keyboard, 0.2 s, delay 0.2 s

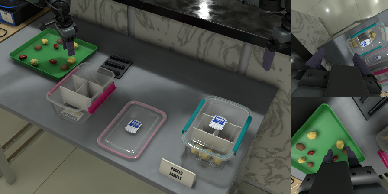R -317 904 1251, 0 100 1, 52 0 -86, 45. L 417 678 879, 0 100 0, -94 0 -34, 94. Base. Camera 1778, 0 69 73, 100 -1 0

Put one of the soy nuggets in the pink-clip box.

R> f20 x3
